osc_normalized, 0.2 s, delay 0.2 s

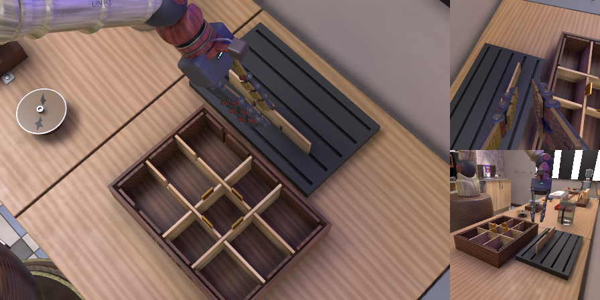R 614 -344 139, 4 -60 -80, -100 -8 1, 24. Base. Camera 180 -572 1148, 31 22 -92, 52 -86 -3

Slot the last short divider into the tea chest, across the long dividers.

[0.097, 0.038, -0.036, -0.062, 0.005, -0.167, 0.64, 0.000, 0.000, 0.000]
